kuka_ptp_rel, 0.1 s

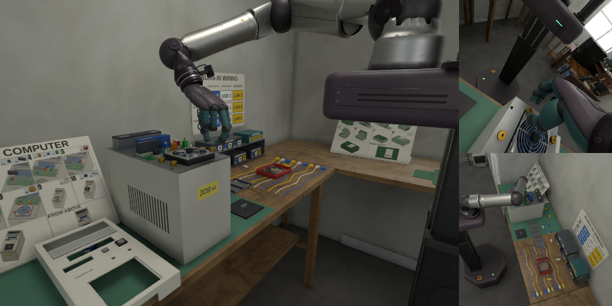R joints 19 77 68 90 136 -88 56, 406 166 292, 0 0 -100, -100 -5 0, 27, tips 14 26 124, 24 67 126, 6 67 126, -10 41 65, -22 39 59. Torso joints 893. Base. Camera -26 614 422, 63 -73 -26, -76 -65 0

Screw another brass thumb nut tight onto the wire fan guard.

PTP_REL {A1 -2.42, A2 -0.29, A3 -0.52, A4 -0.40, A5 -4.04, A6 -3.36, A7 -8.29}
GRIP(24.7)
SET_ring({ring_x 0.0, ring_y -1.0, ring_z 1.2})
